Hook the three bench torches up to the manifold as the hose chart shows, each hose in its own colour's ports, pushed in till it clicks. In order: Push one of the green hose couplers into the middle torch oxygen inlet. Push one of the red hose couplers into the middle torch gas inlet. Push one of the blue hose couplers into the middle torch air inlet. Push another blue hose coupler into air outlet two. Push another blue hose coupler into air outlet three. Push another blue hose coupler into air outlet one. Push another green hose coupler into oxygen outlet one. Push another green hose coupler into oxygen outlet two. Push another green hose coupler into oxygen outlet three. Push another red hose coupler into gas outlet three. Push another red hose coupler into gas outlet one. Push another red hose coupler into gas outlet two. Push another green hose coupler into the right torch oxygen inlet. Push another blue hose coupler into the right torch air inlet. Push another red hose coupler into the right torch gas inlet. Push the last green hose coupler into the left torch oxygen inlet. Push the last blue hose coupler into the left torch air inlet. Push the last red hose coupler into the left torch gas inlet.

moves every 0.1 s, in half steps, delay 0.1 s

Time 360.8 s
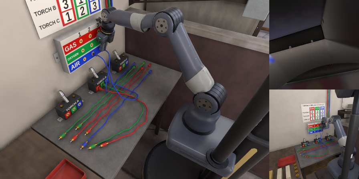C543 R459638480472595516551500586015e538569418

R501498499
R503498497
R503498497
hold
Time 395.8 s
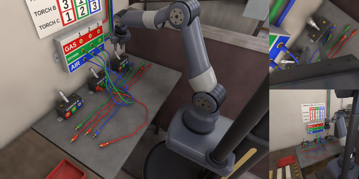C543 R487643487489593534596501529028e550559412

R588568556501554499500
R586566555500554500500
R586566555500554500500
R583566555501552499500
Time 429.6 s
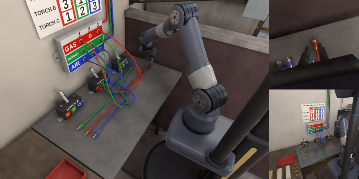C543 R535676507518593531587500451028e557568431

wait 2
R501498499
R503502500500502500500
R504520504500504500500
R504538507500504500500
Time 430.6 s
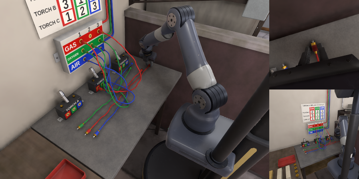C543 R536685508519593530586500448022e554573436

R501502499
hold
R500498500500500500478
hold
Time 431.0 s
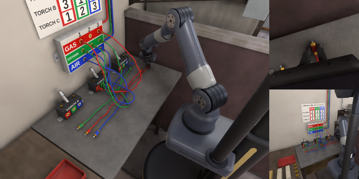C543 R536686508519593530586500449022e554574437

hold
hold
R501500499
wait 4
R500500497
hold
hold
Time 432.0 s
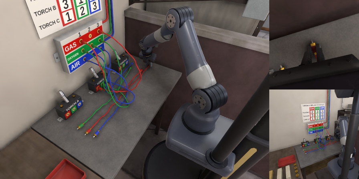C543 R536686508519593530586500449015e554574436

hold
R498476496500496500500
R494450494500488500500
R484422493501478501500
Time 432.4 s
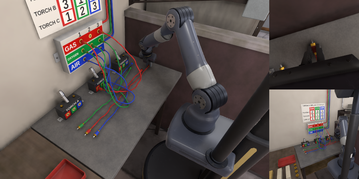C543 R535683508518593531587500451015e555571434

R473404491500468500500
R459392491500458500500
R449388493499450501500
R443386493499446501500
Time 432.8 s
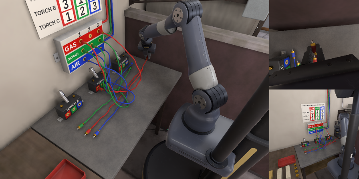C543 R529665506510593535596500471015e559563426

R442388494500444500500
R440386493500444500500
R440386493500444500500
R439388489500444500500
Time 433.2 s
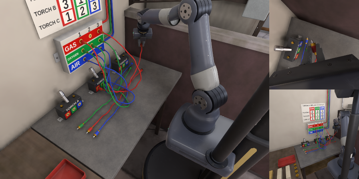C543 R516640504496593536599500513015e562556417

R433394480499446501500
R426408465499450501500
R418420450500454500500
R411436434501458501500
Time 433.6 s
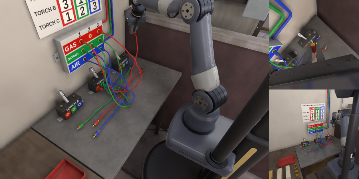C543 R502617499482593530586500551015e561555413

R411454426501464501500
R412468419501470501500
R410476414500474503500
R410480412499476501500
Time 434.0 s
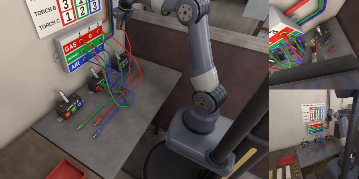C543 R479605481473593525566499575015e555554407

R412486413499478501500
R422506431501482501500
R432526452501484501500
R451534476499488501500
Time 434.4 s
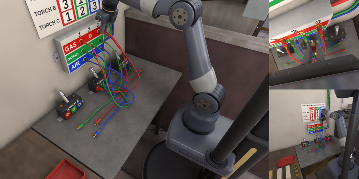C543 R461605464469593521554499584015e547557404

R472532492499494501500
R489518500
hold
hold
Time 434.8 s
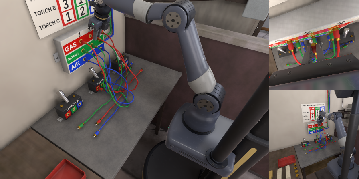C543 R455611462467593519550500586015e545559405

hold
hold
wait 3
R496496507499500499500
R488496513
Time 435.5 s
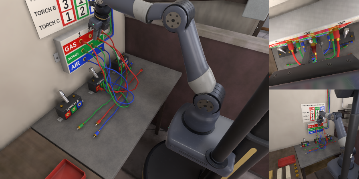C543 R455611462467593519550500586015e545559405

R486500512
R487500507
R487498507
R486498512
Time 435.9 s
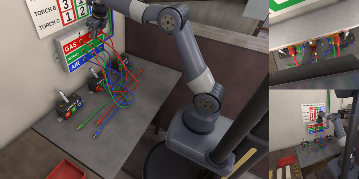C543 R452610464468593518550500587015e541562407

R485498513
R483498512
R483498512
hold
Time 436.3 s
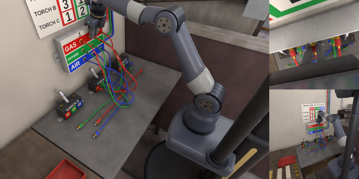C543 R450610465469594517550500587015e538565409

R494498506
R500498503
R504498501
R507498498501500501500
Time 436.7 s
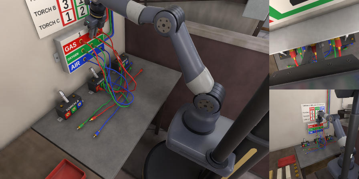C543 R450610465469593518550500586015e538564409

hold
hold
hold
hold
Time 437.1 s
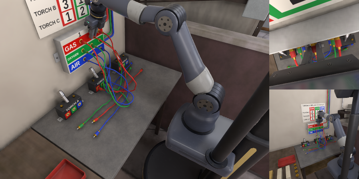C543 R450610465468593518550500586015e539564408

hold
hold
R503498500500500500500
hold
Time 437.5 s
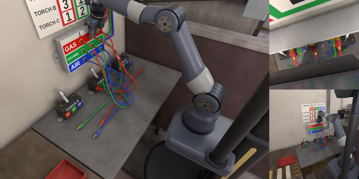C543 R450610465468593518550500586015e539564408

hold
hold
R504498498500500500513
hold
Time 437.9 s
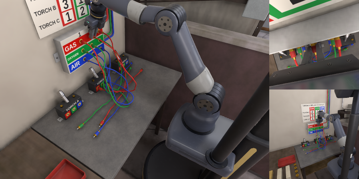C543 R450610465468593518550500587015e539564408

hold
hold
hold
R507484498
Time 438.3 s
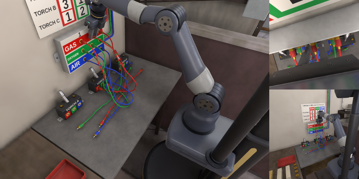C543 R450610465468593518550500587028e539564408

R515464495
R540452496499510499500
R568456504497522494500
R595468516496534493500
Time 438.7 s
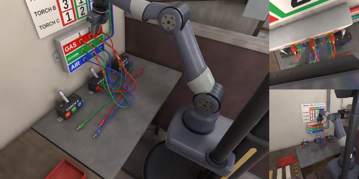C543 R456603465470593519555500584028e542562407

R615482524493544490500
R622496528490550490500
R624510530488552492500
R611534534490550493500
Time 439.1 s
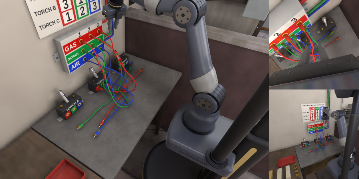C543 R483601471485596521582501557028e556553404

R594562537490546493503
R567588537491540495500
R542604534494530497500
R521614531496522496500
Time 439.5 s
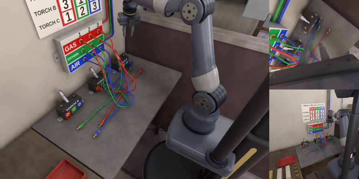C543 R498616478493598518595501532031e560552406

R508616530497516497500
R501616528497514500500
R499616527497514500503
R499616527497514500500
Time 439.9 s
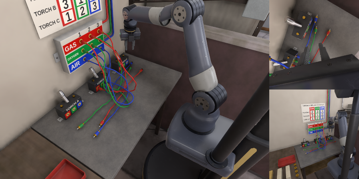C543 R499646486497599516598500518034e553560417

R499612527497514500500
R503606525497514500500
R512592525500514500500
R519568521500512500500
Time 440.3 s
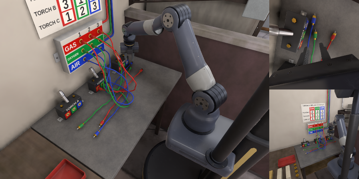C543 R499667492499599514600500508034e547568425

R522544515500510500500
R516524510501506501500
R509508503
hold
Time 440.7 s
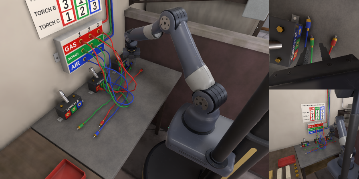C543 R503676495500599514600500502034e546573430

R501498499500500500500
hold
R496508504500502500500
R489524509500504500500
R488534510
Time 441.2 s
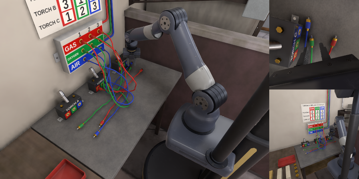C543 R502677495500599514600500501034e546574431

R493534507500502500500
R499526501
R500512500
R506506497
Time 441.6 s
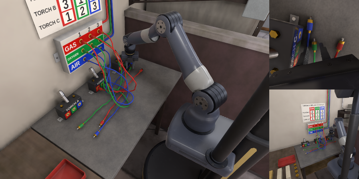C543 R500684497500599513600500500034e543579434

R517504494
R517506494
R508512497
R501512499
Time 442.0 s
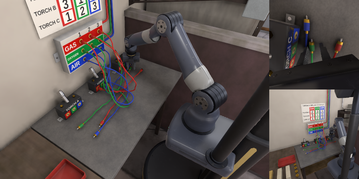C543 R502686496500599514600500500034e544578434

R503508500500500500467
hold
hold
R506508497
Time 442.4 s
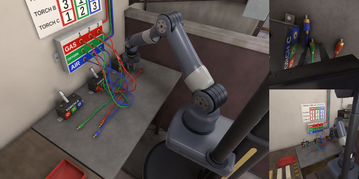C543 R502686496499599514600501500020e544578434

hold
hold
hold
hold
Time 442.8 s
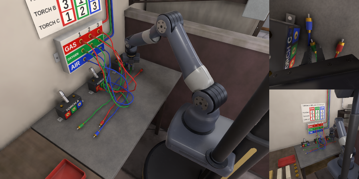C543 R502686496499599514600501500015e544578434

R511484491500496497500
R517460485500490497500
R512434487499478499500
R510426490499464499500
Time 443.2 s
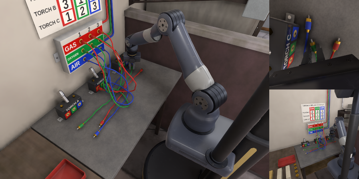C543 R504680495499599514600500506015e547573431

R504434496500450500500
R500450500499442501500
R497472503499440501500
R496492504501442501500
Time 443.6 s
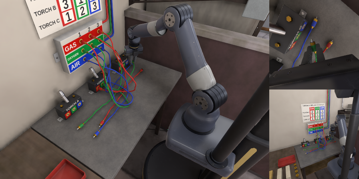C543 R504668494494599513590500543015e551568428

R497512503501440501500
R496528502501442501500
R487544502501450501500
R477552501501462501500
